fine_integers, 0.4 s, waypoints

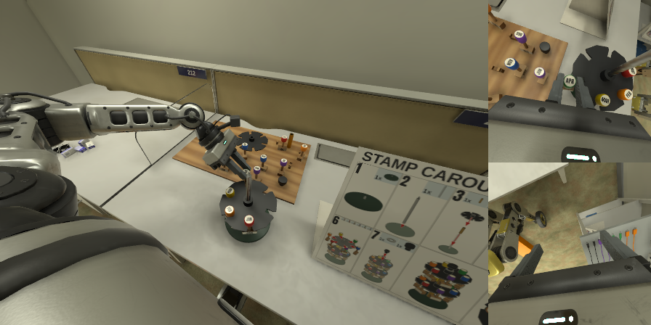R 57 -572 282, 0 0 -100, 0 -100 0, 110. L 386 210 121, 15 -67 -73, -98 -22 0, 22. Base. Head 31 45. Camera 110 43 478, 61 37 -70, 52 -85 0
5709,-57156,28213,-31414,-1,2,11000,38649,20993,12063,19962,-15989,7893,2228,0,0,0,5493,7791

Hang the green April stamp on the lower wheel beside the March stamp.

5707,-57157,28214,-31415,0,2,11000,37767,20308,12090,19964,-15994,7898,47,-2,1,1,5473,7791
